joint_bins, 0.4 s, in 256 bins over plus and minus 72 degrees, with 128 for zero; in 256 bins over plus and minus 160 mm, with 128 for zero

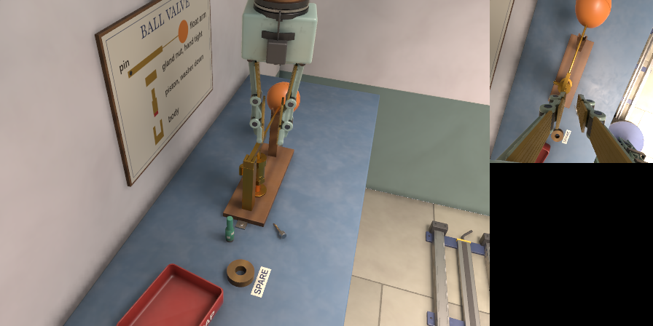R joints 33 44 87 0 48 44, 755 -478 192, 1 0 -100, -98 -21 -1, 27. Torso joints 163. Camera 596 175 645, 24 -74 -63, -95 -32 2

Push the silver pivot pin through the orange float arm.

124 124 150 128 109 107 40 128
